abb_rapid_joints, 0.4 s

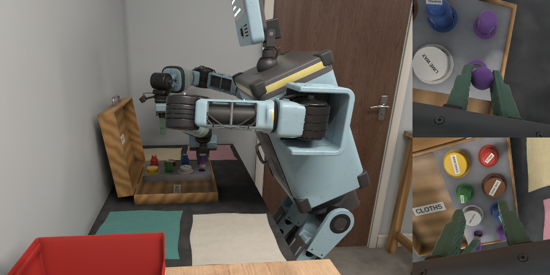R joints 127 51 -97 110 -82 91 -122, 470 -250 1009, 0 0 -100, 0 -100 0, 44. L joints 117 -6 -107 105 76 -47 27, 305 -196 893, -1 -47 -88, -100 2 0, 25. Torso joints 430. Base. Camera 384 982 1332, -8 -96 -28, -100 8 0
T_ROB_R: MoveAbsJ [126.5,51.5,-96.6,109.9,-81.7,90.6,-121.7], vmax, fine, tool0;
T_ROB_R: g_MoveTo 43.7;
T_ROB_L: MoveAbsJ [116.7,-6.5,-107.1,104.7,75.6,-46.7,26.5], vmax, fine, tool0;
T_ROB_L: g_MoveTo 24.6;
Set_torso [430.2];
Set_base [0.0,0.0,0.0];

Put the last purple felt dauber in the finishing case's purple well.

T_ROB_L: MoveAbsJ [116.5,-7.0,-108.3,104.2,74.9,-45.5,27.1], vmax, fine, tool0;
T_ROB_L: g_MoveTo 20.9;
